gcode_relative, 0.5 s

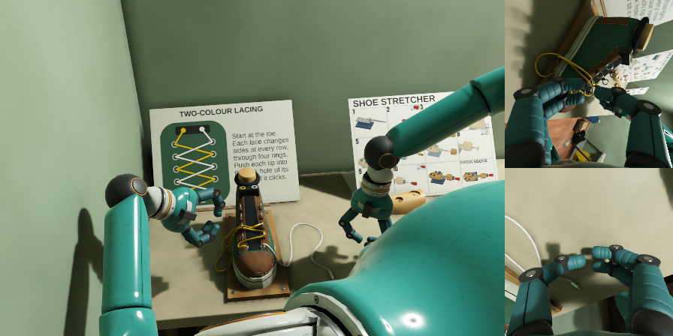R 430 -254 36, 8 4 -100, -86 -50 -9, 7, tips 0 -13 129, 12 11 131, -12 11 130. L 566 44 134, 18 -77 -61, 17 -59 79, 13, tips 0 16 129, 12 -14 131, -12 -14 131. Base. Camera -125 320 613, 79 -42 -44, -49 -87 -5

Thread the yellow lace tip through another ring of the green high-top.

T1 G91 G1 X14.1 Y57.1 Z48.3 A12.5 B-18.2 C-0.2 S12.8
T2 G91 G1 X-1.7 Y-12.8 Z10.6 A14.0 B4.5 C-24.4 S12.5
